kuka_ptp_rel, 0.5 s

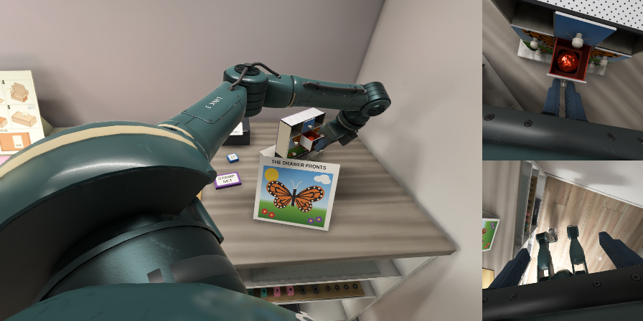R joints 127 31 -97 98 -57 98 -113, 403 -106 351, 0 0 -100, 0 -100 0, 110. L joints 90 39 -99 67 71 -94 119, 576 375 113, 0 43 -90, 100 0 0, 10. Torso joints 368. Base. Head 57 40. Camera 76 71 505, 42 64 -65, 84 -55 0

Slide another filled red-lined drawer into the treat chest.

L: PTP_REL {A1 -0.10, A2 1.06, A3 0.17, A4 -0.50, A5 -0.36, A6 0.51, A7 -1.46}
L: GRIP(0.0)
